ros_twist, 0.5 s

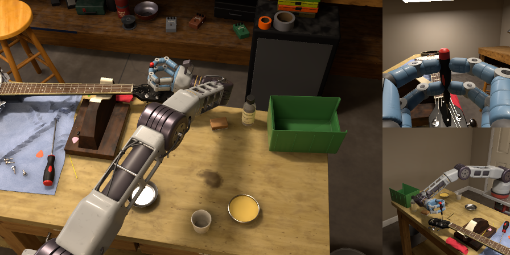R 976 10 186, 3 98 18, 100 -2 -4, 9, tips 18 -14 130, 18 11 130, -18 9 131, -18 -11 130. Base. Camera 4 -371 1194, 60 15 -79, 21 -98 -2

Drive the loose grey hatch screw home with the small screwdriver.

twist: {linear: {x: 0.000, y: 0.003, z: -0.012}, angular: {x: 0.00, y: 0.00, z: 0.00}}
gripper: {position: 0.000}
thumb: {thumb_x: 0.000, thumb_y: 0.000, thumb_z: 0.000}
index: {index_x: 0.000, index_y: 0.000, index_z: 0.000}
middle: {middle_x: 0.000, middle_y: 0.000, middle_z: 0.000}
ring: {ring_x: 0.000, ring_y: 0.000, ring_z: 0.000}
cmd_vel: {linear: {x: 0.000, y: 0.000}, angular: {z: 0.000}}
